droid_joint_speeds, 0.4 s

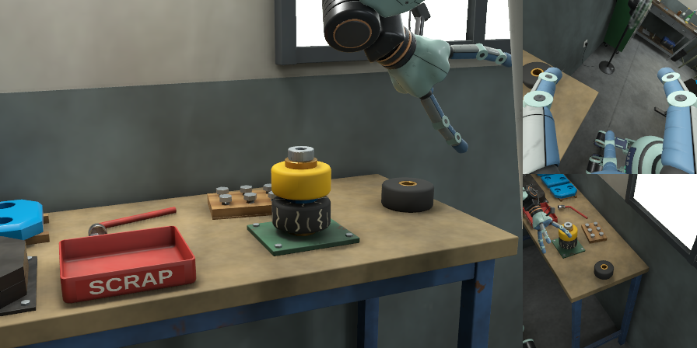R joints -25 -5 119 -58 91 -135, 326 -74 255, 6 -86 -50, -100 -2 -8, 142, tips 0 -82 147, 71 41 147, -71 41 147. Torso joints 174. Base. Camera -365 585 377, 88 -40 -25, -42 -91 -2

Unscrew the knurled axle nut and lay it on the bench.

[0.02, -0.02, 0.02, 0.00, -0.02, -0.01, 0.00, 0.000, 0.000, 0.000, 0.000, 0.000, 0.000, 0.000, 0.000, 0.000, 0.000, 0.057, 0.130, -0.184]
